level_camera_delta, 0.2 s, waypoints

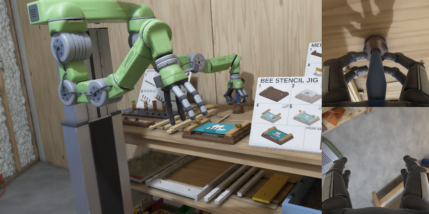R 53 215 875, 26 94 -22, 34 -30 -89, 126, tips 18 -74 147, 18 74 147, -18 74 147, -18 -74 147. L 407 404 1835, 0 100 0, 68 0 -74, 32, tips 18 24 131, 18 -24 131, -18 -24 131, -18 24 131. Base. Camera 461, -2 20 98, 100 10 0

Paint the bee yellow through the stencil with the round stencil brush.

R500500500t500500500i500500500m500500500r500500500 L500508500500500500499t500501500i500501500m500500500r500500500 B500500500
